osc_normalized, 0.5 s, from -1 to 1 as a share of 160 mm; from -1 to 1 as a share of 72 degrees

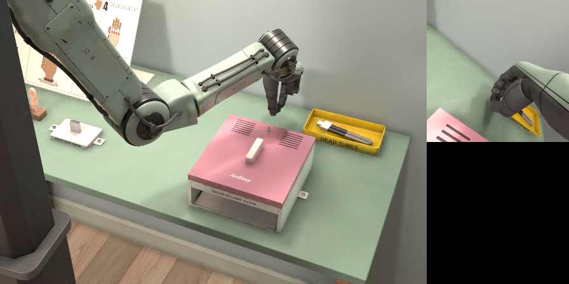R 634 -270 95, 1 -1 -100, 100 0 1, 18, tips 19 34 148, 31 70 150, 8 73 150, -14 50 70. Base. Camera -609 -530 1017, 73 25 -64, 33 -94 1

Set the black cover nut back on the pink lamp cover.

[-0.152, -0.021, 0.272, -0.003, 0.005, 0.285, 0.94, 0.000, 0.006, 0.001, 0.000, 0.000, 0.000, 0.000, 0.000, 0.000, 0.000, 0.001, -0.006, 0.000, 0.000, 0.000]
